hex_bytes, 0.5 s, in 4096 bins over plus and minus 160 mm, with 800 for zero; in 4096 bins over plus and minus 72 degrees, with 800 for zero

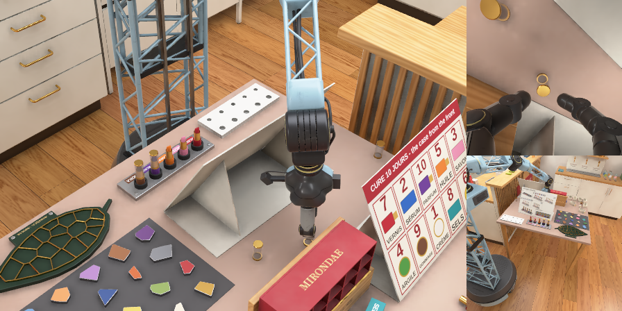R 197 1051 931, 14 99 4, 19 -7 98, 37, tips 0 -31 176, 30 124 157, 0 29 178, -30 125 157. Base. Camera 1982, 1 68 74, 100 -2 0

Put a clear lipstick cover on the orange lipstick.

81E7F196080A7FD7FEDF48008817F88008177F58007877FD8008067EF800800800
